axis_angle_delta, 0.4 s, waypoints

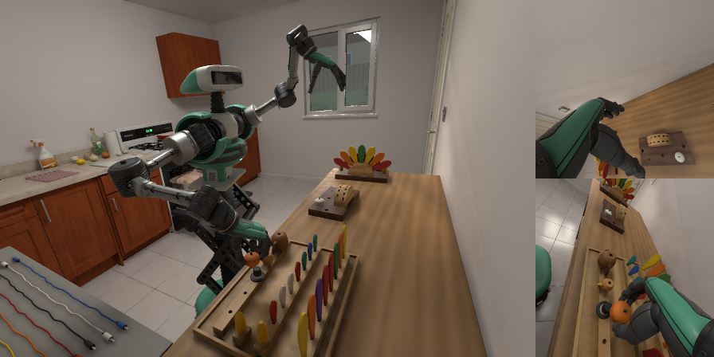R 309 -546 989, 1 -1 -100, 72 70 -1, 34, tips 16 20 124, 24 70 125, 6 69 125, -10 42 57, -22 42 51. L 490 -40 1393, 0 0 -100, -100 0 0, 96, tips 15 12 123, 21 -106 124, 4 -106 125, -13 -107 122, -28 -104 102. Base. Camera 512 -1071 1402, -25 91 -33, 97 23 -8

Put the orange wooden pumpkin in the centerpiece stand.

right position: 2.9 9.5 2.0; rotation: 0.98 0.21 -0.01 0.5; gripper: 1.9; thumb: 0.1 1.7 -0.4; index: -0.1 -0.9 -0.2; middle: -0.1 -0.8 -0.3; ring: 0.0 0.0 0.0; little: 0.0 0.0 0.0
left position: 0.0 0.0 0.0
base: 0.0 0.0 0.0
